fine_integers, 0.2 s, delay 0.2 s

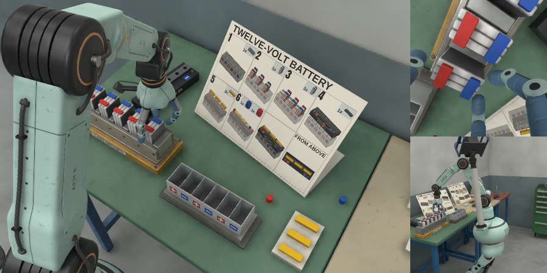R 412 132 126, 0 0 -100, 100 1 0, 64, tips 0 -75 147, 20 11 147, -20 11 147. Base. Camera -59 -336 938, 49 34 -80, 57 -82 1
41189,13248,12623,22074,22339,48,6408,0,-7488,14682,1979,1099,14682,-1973,1104,14682,0,0,0

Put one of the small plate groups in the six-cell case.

41183,13250,12634,22075,22339,48,3154,0,-5288,14681,727,413,14348,-718,412,14346,-15,6,0
